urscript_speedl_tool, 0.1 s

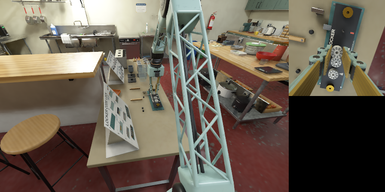R 88 593 893, -1 100 -1, 98 2 22, 29. Base. Head -31 36. Camera 680, 0 59 81, 100 0 0

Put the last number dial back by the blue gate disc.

speedl(in_tool([0.004, 0.005, 0.002, 0.02, 0.03, -0.02]), a=5)
rq_move(255)
set_base([0.000, 0.000, 0.00])
set_head([0.00, 0.00])
